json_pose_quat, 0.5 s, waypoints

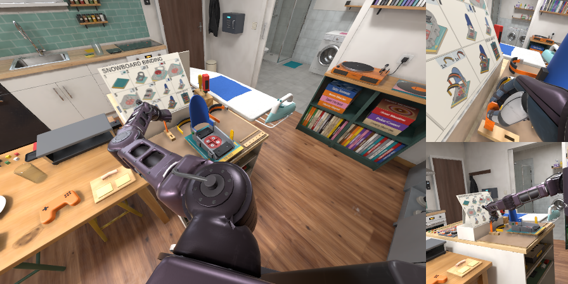R 472 -660 122, 39 -32 -86, -63 -77 -1, 9, tips 13 29 105, 20 52 105, 6 49 106, -9 34 55, -18 33 50. Base. Head -78 46. Camera 68 -82 613, 14 -68 -72, -98 -20 0
{"arm": {"position": [0.472, -0.660, 0.122], "rotation": [0.085, 0.908, -0.326, 0.247], "gripper": 0.009, "thumb": [0.013, 0.029, 0.105], "index": [0.020, 0.052, 0.105], "middle": [0.006, 0.049, 0.106], "ring": [-0.009, 0.034, 0.055], "little": [-0.018, 0.033, 0.050]}, "base": [0.000, 0.000, 0.000], "head": [-1.365, 0.804]}

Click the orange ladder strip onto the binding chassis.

{"arm": {"gripper": 0.000, "thumb": [0.012, 0.031, 0.105], "index": [0.020, 0.042, 0.105], "middle": [0.006, 0.045, 0.105], "little": [-0.018, 0.033, 0.049]}}
